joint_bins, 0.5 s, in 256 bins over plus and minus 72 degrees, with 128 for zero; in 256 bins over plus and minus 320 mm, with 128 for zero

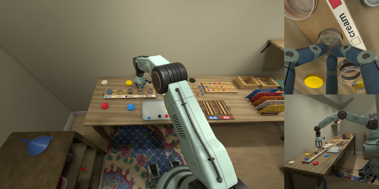R joints -13 56 57 -2 60 -99, 627 149 77, 0 0 -100, -40 92 0, 8, tips 0 -16 146, 7 4 145, -10 7 145. Torso joints 272. Base. Camera 47 201 734, 61 -7 -79, -12 -99 0

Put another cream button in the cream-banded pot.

128 128 128 128 128 128 50 128 122 130 136 133 130 121 132 130 128 128 128 128
